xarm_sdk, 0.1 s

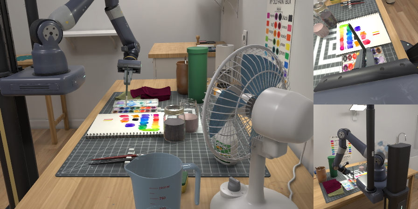R 375 106 144, -2 -79 -61, -99 -5 10, 7. Base. Camera 634 -1318 488, -8 95 -31, 100 7 -4
arm.set_servo_cartesian([375.1, 106.4, 143.5, 171.1, -51.6, -80.3])
arm.set_gripper_position(55)
base.move(0.0, 0.0, 0.0)

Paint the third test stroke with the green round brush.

arm.set_servo_cartesian([375.2, 106.4, 140.0, 171.1, -51.7, -80.3])
arm.set_gripper_position(2)
base.move(-0.1, 0.0, 0.0)
